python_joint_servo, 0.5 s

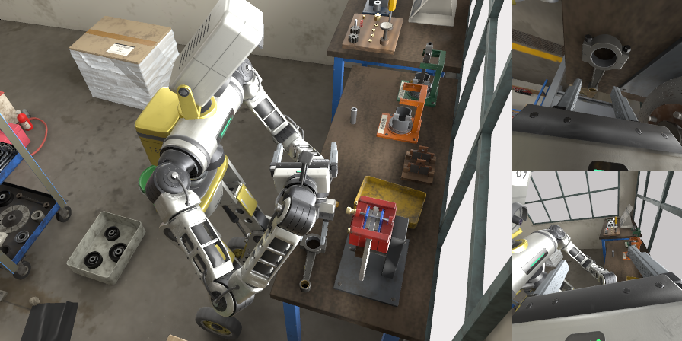R joints 56 35 -13 108 -54 83 -33, 362 -96 1250, -18 97 -18, 98 19 9, 110. L joints 27 6 -45 104 43 -87 -27, 371 -87 857, 5 -57 -82, 100 9 0, 55. Torso joints 418. Base. Camera 550 -742 1989, -29 58 -76, 94 34 -10
right.servo_j([0.974, 0.610, -0.223, 1.891, -0.941, 1.449, -0.577])
right.gripper.move(0.110)
left.servo_j([0.468, 0.103, -0.794, 1.817, 0.757, -1.516, -0.479])
left.gripper.move(0.055)
torso.move(0.418)
base.move(0.000, 0.000, 0.000)

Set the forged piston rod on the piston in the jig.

left.servo_j([0.442, 0.077, -0.833, 1.701, 0.716, -1.399, -0.535])
